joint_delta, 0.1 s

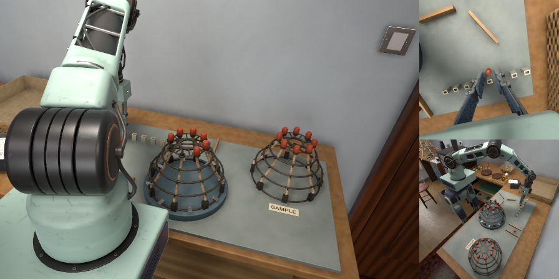R joints -17 68 16 63 -20 52 36, 600 271 77, -2 -1 -100, 0 100 -1, 29. Torso joints 424. Base. Camera -218 -219 686, 81 15 -57, 23 -97 8

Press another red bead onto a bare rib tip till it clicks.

R500509497501499483501500 B500500500
